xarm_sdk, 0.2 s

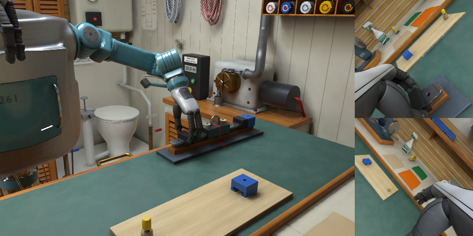R 409 -129 326, 0 0 -100, 100 0 0, 96, tips 15 -12 123, 21 106 124, 4 106 125. L 482 297 57, 1 0 -100, -98 21 -1, 39, tips 15 -18 124, 24 -72 125, 7 -72 125. Camera 1001 -343 391, -62 72 -32, 75 66 1
right.set_servo_cartesian([409.0, -129.2, 325.9, -180.0, 0.0, 90.0])
right.set_gripper_position(850)
right.move_thumb(15.0, -12.0, 123.1)
right.move_index(21.2, 105.6, 124.3)
right.move_middle(4.0, 106.3, 125.3)
left.set_servo_cartesian([482.1, 297.3, 57.2, -179.7, 0.1, -101.9])
left.set_gripper_position(344)
left.move_thumb(15.2, -18.2, 124.1)
left.move_index(23.6, -72.0, 125.0)
left.move_middle(6.8, -71.9, 125.1)

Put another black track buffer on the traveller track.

right.set_servo_cartesian([409.0, -129.2, 325.9, -180.0, 0.0, 90.1])
left.set_servo_cartesian([482.1, 297.3, 57.2, -179.7, 0.1, -102.4])
left.set_gripper_position(228)
left.move_thumb(15.2, -17.2, 124.1)
left.move_index(23.6, -73.0, 125.0)
left.move_middle(6.8, -72.9, 125.1)
